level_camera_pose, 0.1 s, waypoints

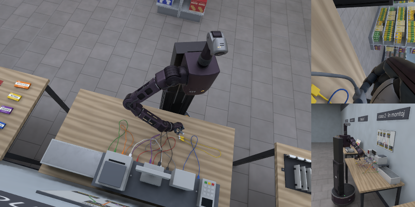R 264 1297 392, 56 70 -44, 62 0 79, 6, tips 16 24 92, 15 48 94, 5 37 58, -8 33 52, -17 33 47. Base. Camera 2210, 5 90 43, 100 -6 0
R566824348556570456562500579006t500500500i500500500m500500500r500500500l500500500 B500500500

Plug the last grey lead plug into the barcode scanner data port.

R566814338546570445577500564000t501524484i506474477m500500497r500500498l500500498 B500499500
